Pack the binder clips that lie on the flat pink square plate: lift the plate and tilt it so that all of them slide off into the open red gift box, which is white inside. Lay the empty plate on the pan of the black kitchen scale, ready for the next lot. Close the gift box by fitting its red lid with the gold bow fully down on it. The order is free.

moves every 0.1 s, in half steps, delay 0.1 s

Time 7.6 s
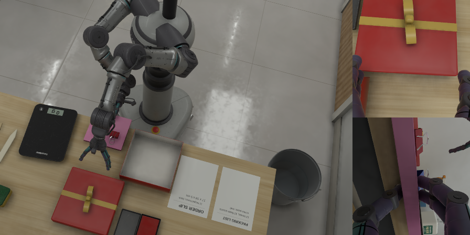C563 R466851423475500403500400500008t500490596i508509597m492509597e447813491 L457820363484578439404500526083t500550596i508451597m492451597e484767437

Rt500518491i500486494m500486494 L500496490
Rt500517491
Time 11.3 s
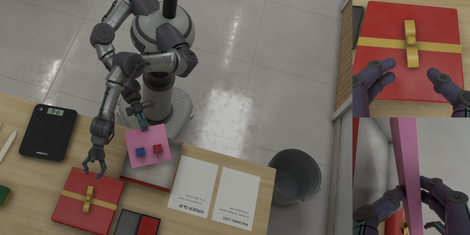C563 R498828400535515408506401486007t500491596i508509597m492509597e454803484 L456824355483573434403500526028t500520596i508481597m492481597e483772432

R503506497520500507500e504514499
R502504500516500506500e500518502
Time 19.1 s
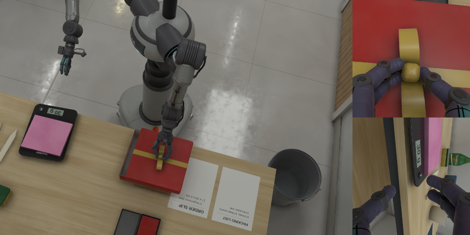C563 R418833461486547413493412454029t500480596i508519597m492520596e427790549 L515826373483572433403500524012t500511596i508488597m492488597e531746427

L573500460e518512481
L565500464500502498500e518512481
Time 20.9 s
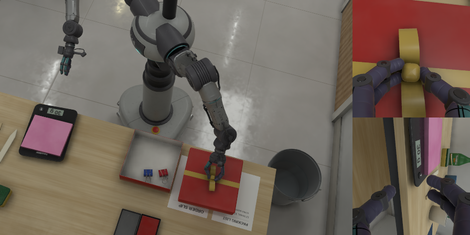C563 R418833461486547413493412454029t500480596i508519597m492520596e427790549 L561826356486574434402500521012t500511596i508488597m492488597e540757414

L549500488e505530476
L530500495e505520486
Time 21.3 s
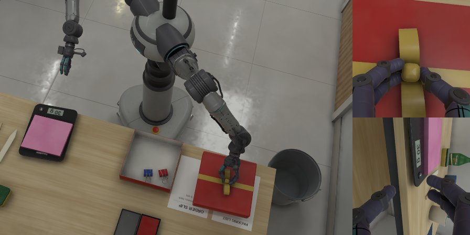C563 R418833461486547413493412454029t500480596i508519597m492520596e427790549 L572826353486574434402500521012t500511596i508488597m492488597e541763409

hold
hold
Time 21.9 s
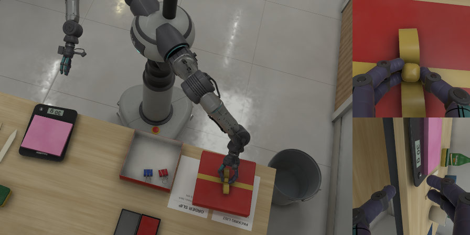C563 R418833461486547413493412454029t500480596i508519597m492520596e427790549 L570825354487574434402500520012t500511596i508488597m492488597e537763409

L413490533500502500500
L402496536
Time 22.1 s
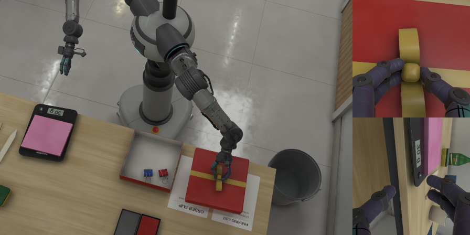C563 R418833461486547413493412454029t500480596i508519597m492520596e427790549 L562824357487574434402500520012t500511596i508488597m492488597e531759411

L400500537500502502500
L400500537500504502500e442476543
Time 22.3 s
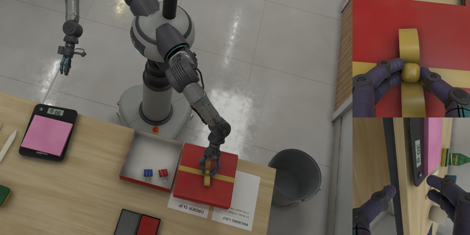C563 R418833461486547413493412454029t500480596i508519597m492520596e427790549 L551824361486574434402500521012t500511596i508488597m492488597e524756415

L400500537
L400500539500504502500
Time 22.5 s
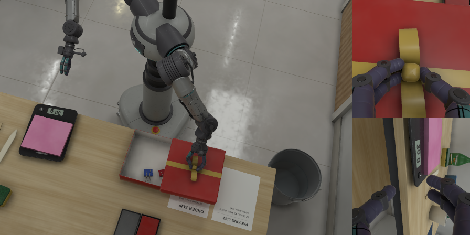C563 R418833461486547413493412454029t500480596i508519597m492520596e427790549 L540824365485573434402500522012t500511596i508488597m492488597e517753420

L404502538
L410504534
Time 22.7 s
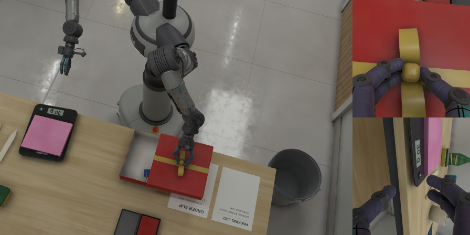C563 R418833461486547413493412454029t500480596i508519597m492520596e427790549 L529824369484573434403499523012t500511596i508488597m492488597e510752425

L419506530502502500500i500509497m500509496e456502548
L430508525e476498539
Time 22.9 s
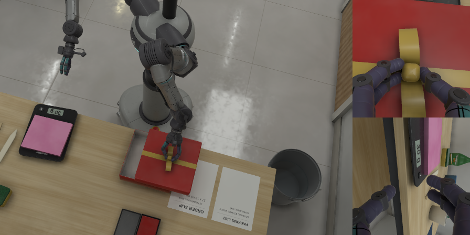C563 R418833461486547413493412454029t500480596i508519597m492520596e427790549 L519824373483573434403499523012t500511596i508488597m492488597e503752431

L451508518e486500526
L470504511e492500516
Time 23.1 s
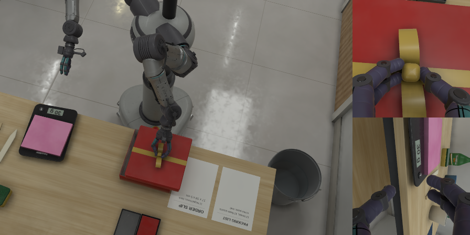C563 R418833461486547413493412454029t500480596i508519597m492520596e427790549 L511825376483574435403499524012t500511596i508488597m492488596e499752436

L485502506e498498507
hold
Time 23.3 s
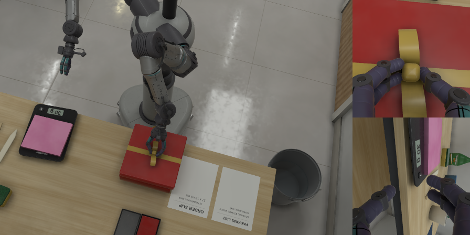C563 R418833461486547413493412454029t500480596i508519597m492520596e427790549 L507826377483574435403499524012t500511596i508488597m492488596e498752438

L500500500500500502500
hold
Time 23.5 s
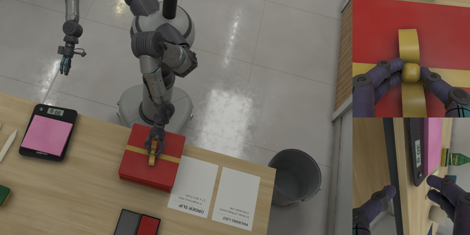C563 R418833461486547413493412454029t500480596i508519597m492520596e427790549 L506826378483574435403499524012t500511596i508488597m492488596e498752438

hold
L500502500496502501500
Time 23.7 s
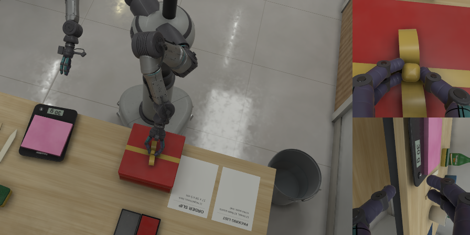C563 R418833461486547413493412454029t500480596i508519597m492520596e427790549 L506826378483574435403498524012t500511596i508488597m492488596e499752438

L500506500494504499500
L500510500
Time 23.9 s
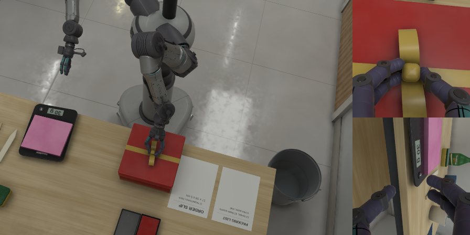C563 R418833461486547413493412454029t500480596i508519597m492520596e427790549 L506827378482573434403498525012t500511596i508488597m492488596e498753438

L500512500
L500512500
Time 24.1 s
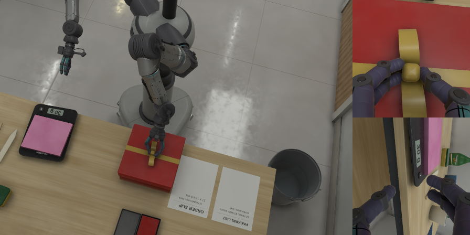C563 R418833461486547413493412454029t500480596i508519597m492520596e427790549 L506828378482572433403499526012t500511596i508488597m492488596e496754437

L500510500
L500510500
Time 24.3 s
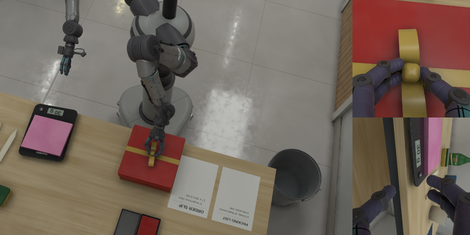C563 R418833461486547413493412454029t500480596i508519597m492520596e427790549 L506829378482572433403499526012t500511596i508488597m492488596e495755436

L500510500
L500510500
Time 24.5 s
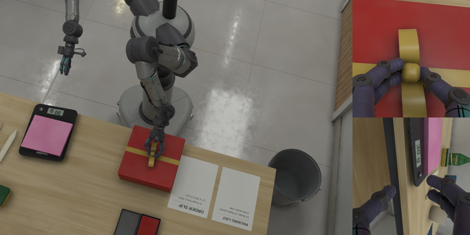C563 R418833461486547413493412454029t500480596i508519597m492520596e427790549 L506830378482572433403499526012t500511596i508488597m492488596e494756435

L502510501
L500510502
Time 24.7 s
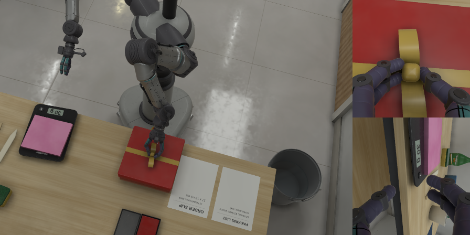C563 R418833461486547413493412454029t500480596i508519597m492520596e427790549 L506831378482572433403499526012t500511596i508488597m492488596e493757435

L500510500
L500510500
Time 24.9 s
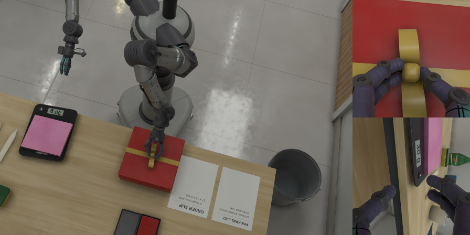C563 R418833461486547413493412454029t500480596i508519597m492520596e427790549 L506833378482572433403499526012t500511596i508488597m492488596e493758434

L500510500
L500510500
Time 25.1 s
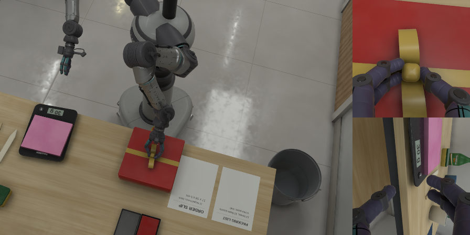C563 R418833461486547413493412454029t500480596i508519597m492520596e427790549 L506834378482572433403499526012t500511596i508488597m492488596e492759433

L500510500
hold
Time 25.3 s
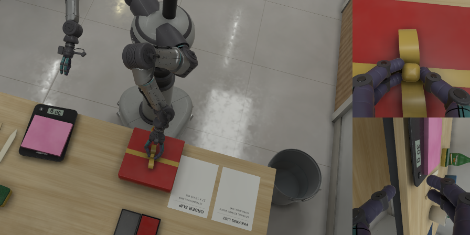C563 R418833461486547413493412454029t500480596i508519597m492520596e427790549 L506835378482572433403499526012t500511596i508488597m492488596e491760432

hold
R500500500
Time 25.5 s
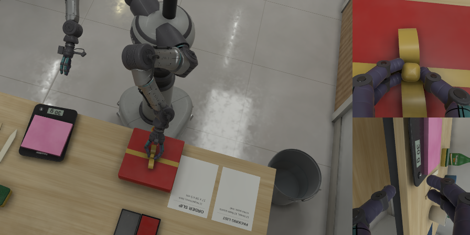C563 R418833461486547413493412454029t500480596i508519597m492520596e427790549 L506835378482572433403499526011t500511596i508488597m492488596e491761432

hold
Lt500491496i500507498m500506498
Lt500497499i500502500m500502500
L500502500t500501500i500499500m500499500
L500500500
Lt500501500i500499500m500499500
L502498500t500501500
L502496500t500503500i500497500m500497500
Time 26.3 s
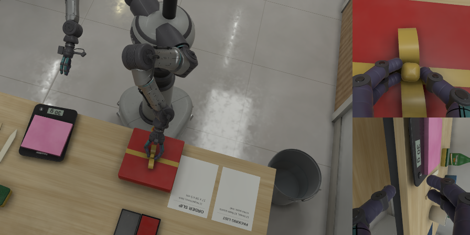C563 R418833461486547413493412454029t500480596i508519597m492520596e427790549 L506835378482572433403499526015t500513596i508486597m492486596e491761432

L500494502t500508500i500494500m500493500
L500490502m500493500
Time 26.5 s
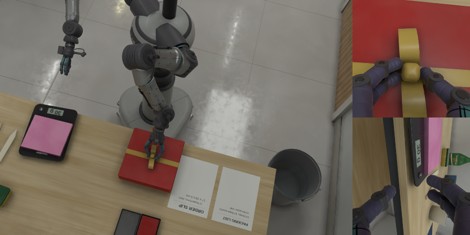C563 R418833461486547413493412454029t500480596i508519597m492520596e427790549 L506835378482572433403499526016t500514597i508486597m492486596e492760432

L500480500
L500470498m500498500e515476519
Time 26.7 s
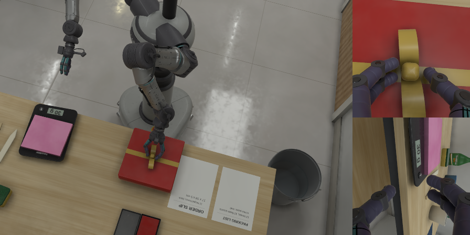C563 R418833461486547413493412454029t500480596i508519597m492520596e427790549 L506834378482572433403499526025t500519597i508482597m492482596e492759433

L498454490e528464524
L495442481e547454526
